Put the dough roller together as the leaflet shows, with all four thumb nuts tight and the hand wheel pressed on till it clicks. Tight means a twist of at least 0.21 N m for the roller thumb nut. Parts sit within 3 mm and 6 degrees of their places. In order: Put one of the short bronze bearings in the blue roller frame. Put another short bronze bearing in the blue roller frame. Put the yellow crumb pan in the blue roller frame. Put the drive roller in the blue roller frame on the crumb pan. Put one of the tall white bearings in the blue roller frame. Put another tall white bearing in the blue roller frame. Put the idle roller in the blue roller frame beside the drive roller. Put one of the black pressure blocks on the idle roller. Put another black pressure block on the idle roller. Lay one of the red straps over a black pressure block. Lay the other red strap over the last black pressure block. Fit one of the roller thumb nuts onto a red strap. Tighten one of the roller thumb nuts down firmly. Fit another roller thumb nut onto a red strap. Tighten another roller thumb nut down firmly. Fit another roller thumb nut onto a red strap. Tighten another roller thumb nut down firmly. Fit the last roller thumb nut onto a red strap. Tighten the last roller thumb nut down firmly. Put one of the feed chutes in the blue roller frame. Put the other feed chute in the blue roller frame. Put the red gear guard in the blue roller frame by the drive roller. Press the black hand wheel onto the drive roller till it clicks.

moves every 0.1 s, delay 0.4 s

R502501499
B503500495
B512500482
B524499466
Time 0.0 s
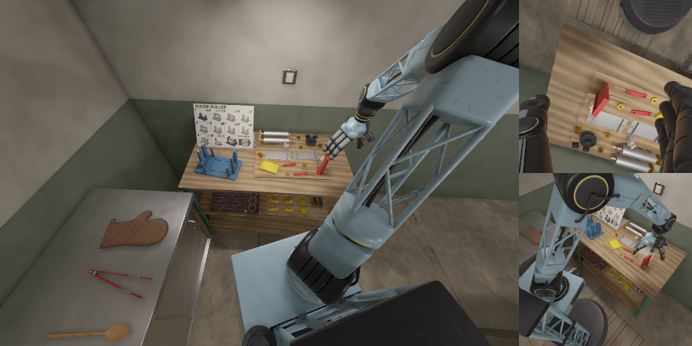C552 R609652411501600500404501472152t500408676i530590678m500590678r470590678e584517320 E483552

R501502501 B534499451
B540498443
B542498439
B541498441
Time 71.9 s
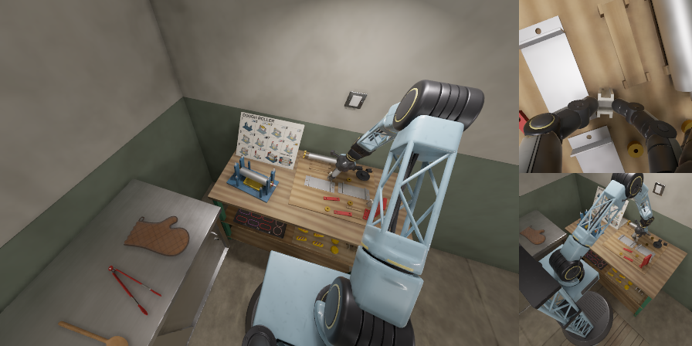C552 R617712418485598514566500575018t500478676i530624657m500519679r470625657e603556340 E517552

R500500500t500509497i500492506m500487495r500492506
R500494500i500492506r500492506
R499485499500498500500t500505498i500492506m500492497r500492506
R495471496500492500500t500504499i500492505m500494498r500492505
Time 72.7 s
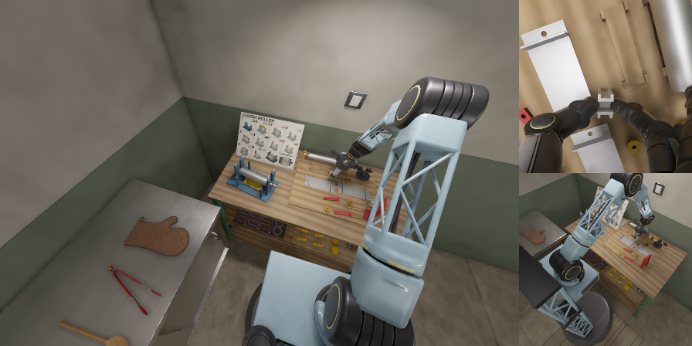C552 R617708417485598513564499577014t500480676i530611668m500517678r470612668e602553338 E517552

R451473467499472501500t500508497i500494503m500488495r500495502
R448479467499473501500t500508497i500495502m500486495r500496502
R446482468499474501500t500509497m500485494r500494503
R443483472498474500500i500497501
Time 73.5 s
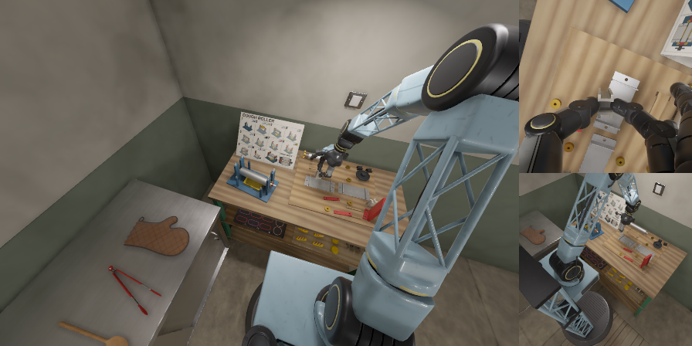C552 R581681396480598501496499600013t500480676i530596675m500517678r470598675e590528318 E517552

R436481504499476501500
R437482510499474500500
R439485512500472500500
R443496513500472501500
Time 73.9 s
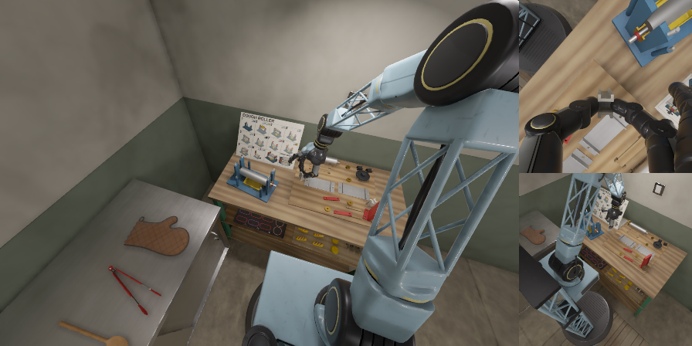C552 R555672390482598492458499591013t500480676i530595676m500517678r470595676e579522313 E517552

R452508511499475501500
R472516506500483501500
R489519502500491501500
R499514499
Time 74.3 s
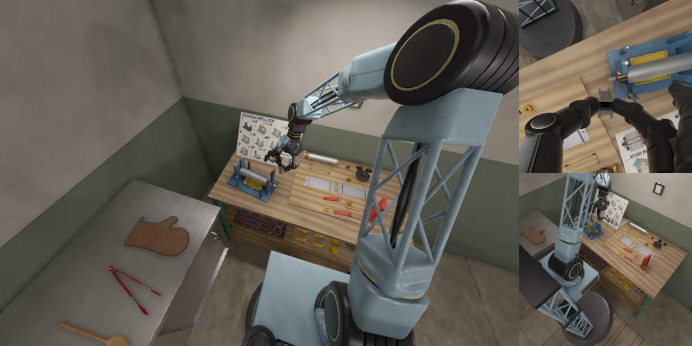C552 R528665394487598486426500568013t500480676i530595676m500517678r470595676e569523316 E517552

R501508500t500507497m500487495r500499500
R502503500501500500500t500504498m500492497
Rt500503499i500502499m500493498r500503499
Ri500505498r500505497
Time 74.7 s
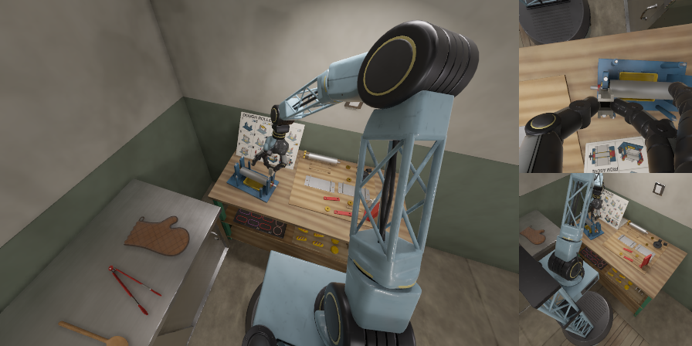C552 R517671397490598482413500549013t500480676i530595676m500517678r470595676e564529325 E517552

Ri500506497r500506497
R501501500500500501500
R502502500500501502500
R503503499501502503500i500502499r500502499
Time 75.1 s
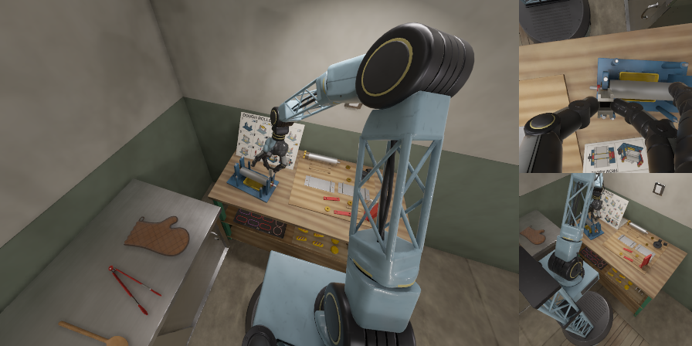C552 R517672397490598483413500549014t500479676i530596676m500517678r470596676e564530326 E517552

R502504499501502504500
R502505500501501504500
R502506500
R501506500
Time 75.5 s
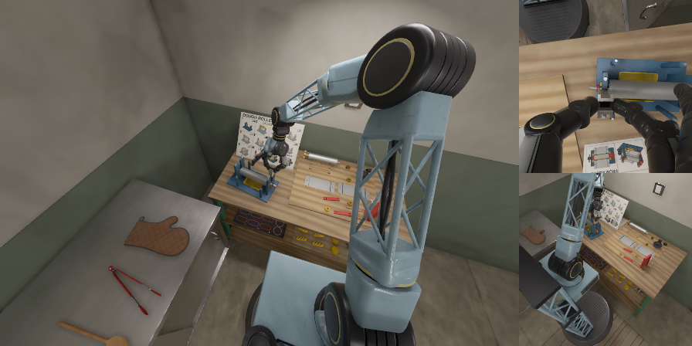C552 R517673397488598483414499550015t500479676i530601673m500517678r470601673e565530326 E517552

R501506499
R501505499
hold
R501502499
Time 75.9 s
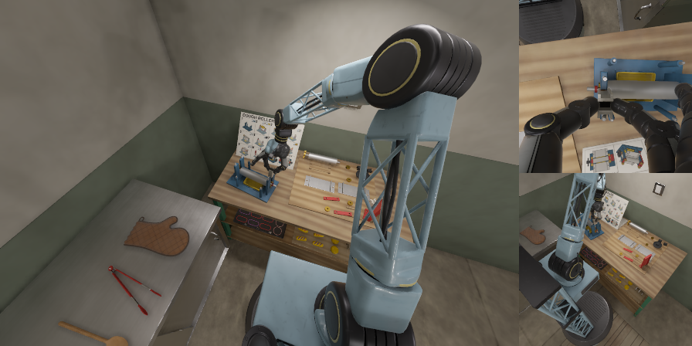C552 R517675397484598484414495551015t500479676i530602673m500517678r470602673e568531326 E517552

hold
R502501500
hold
hold
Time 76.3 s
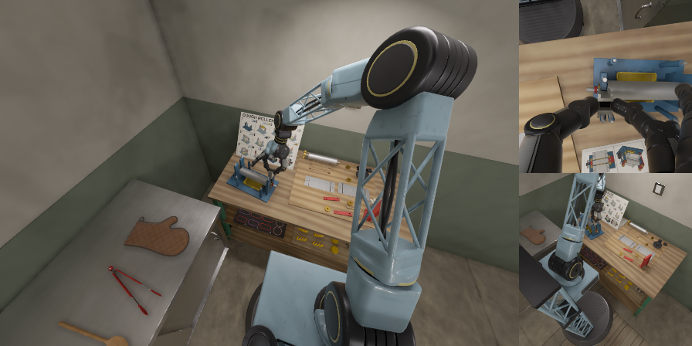C552 R517676397484598484414495551015t500479676i530602673m500517678r470602673e568531327 E517552

R501506499
R501513499
R502522499
R502527499
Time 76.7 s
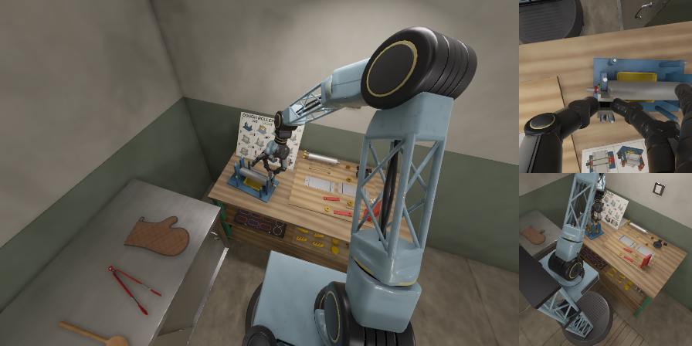C552 R517676397484598484414495551015t500479676i530602673m500517678r470602673e568532327 E517552

R502526499
R502521499t500505498i500499500m500492497
R502515499t500506498i500497502m500490496r500497501
R502510499t500507498i500495502m500489496r500495502
